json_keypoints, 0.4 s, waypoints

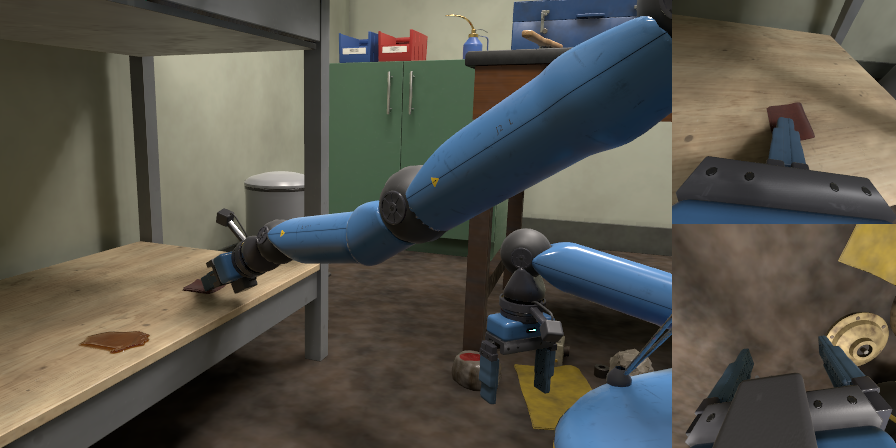R 432 89 158, 0 0 -100, 0 -100 0, 94. L 819 512 267, 76 42 -49, 49 -87 0, 0. Camera -259 666 590, 92 -35 -19, -36 -93 1
{"right": {"points": [431.5, 89.2, 278.0, 431.8, 146.4, 158.0, 431.8, 32.4, 157.9]}, "left": {"points": [728.1, 461.5, 326.1, 824.4, 503.7, 267.3, 814.6, 521.1, 267.2]}}

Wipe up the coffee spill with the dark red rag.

{"right": {"points": [432.0, 89.6, 277.0, 432.0, 146.5, 157.0, 432.0, 32.5, 157.0]}, "left": {"points": [726.2, 460.8, 334.3, 813.4, 503.7, 263.2, 802.4, 520.9, 263.0]}}
